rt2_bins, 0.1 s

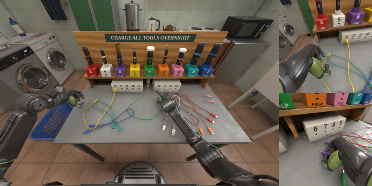R 566 -150 3, 43 35 -83, 69 -73 4, 0, tips 19 36 105, 19 57 107, 6 43 70, -10 40 62, -21 40 56. L 455 336 114, 16 -43 -89, -96 -29 -3, 17, tips 18 -25 106, 17 -69 108, 6 -44 74, -10 -40 66, -21 -39 60. Base. Head 0 46. Camera 102 2 556, 69 0 -72, 0 -100 0

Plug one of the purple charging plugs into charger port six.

0 128 128 138 134 122 129 255 128 125 131 128 130 131 128 128 127 128 128 127 128 128 128 128 128 128 128 128 128 209 128 128 128 128 128 128 128 128 128 128 128 128 128 128 128 128 128 128 128 128
